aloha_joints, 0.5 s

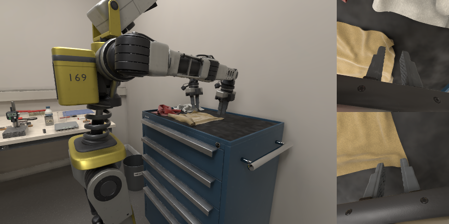R joints 85 -2 -81 20 -91 85 -70, 621 -69 436, 0 17 -98, 100 1 0, 26. L joints 94 14 -109 42 -64 76 -65, 608 127 442, 0 -17 -98, 100 1 0, 26. Torso joints 483. Base. Camera -117 -626 614, 55 81 -20, 83 -56 0
[1.646, 0.241, -1.906, 0.742, -1.125, 1.334, -1.126, 0.24, 1.491, -0.034, -1.407, 0.346, -1.591, 1.491, -1.216, 0.24, 0.483, 0.000, 0.000, 0.000]

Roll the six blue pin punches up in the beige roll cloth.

[1.611, 0.274, -1.918, 0.812, -1.148, 1.272, -1.098, 0.24, 1.458, -0.089, -1.411, 0.235, -1.596, 1.434, -1.272, 0.24, 0.483, 0.000, 0.000, 0.000]
